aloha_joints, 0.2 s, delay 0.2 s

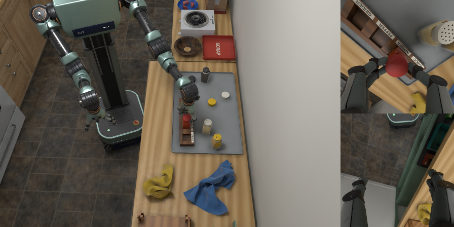R joints 46 -17 67 -13 -114 -83, 612 -100 1046, 0 0 -100, 0 100 0, 126, tips 0 -75 146, 12 74 147, -12 74 147. L joints 59 12 33 6 -92 -167, 670 358 981, 0 0 -100, 92 39 0, 41, tips 0 30 145, 12 -28 146, -12 -28 146. Torso joints 821. Base. Camera 1455 15 2309, -53 16 -83, 31 95 -1
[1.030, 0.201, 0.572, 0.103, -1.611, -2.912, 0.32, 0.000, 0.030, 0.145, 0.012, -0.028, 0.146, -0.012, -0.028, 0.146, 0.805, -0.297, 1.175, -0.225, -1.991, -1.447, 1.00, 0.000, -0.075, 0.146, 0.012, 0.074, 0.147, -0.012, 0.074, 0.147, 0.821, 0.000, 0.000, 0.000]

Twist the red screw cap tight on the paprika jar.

[1.029, 0.202, 0.572, 0.104, -1.610, -2.914, 0.40, 0.000, 0.035, 0.146, 0.012, -0.033, 0.146, -0.012, -0.033, 0.147, 0.804, -0.297, 1.176, -0.226, -1.992, -1.448, 1.00, 0.000, -0.075, 0.146, 0.012, 0.074, 0.147, -0.012, 0.074, 0.147, 0.821, 0.000, 0.000, 0.000]
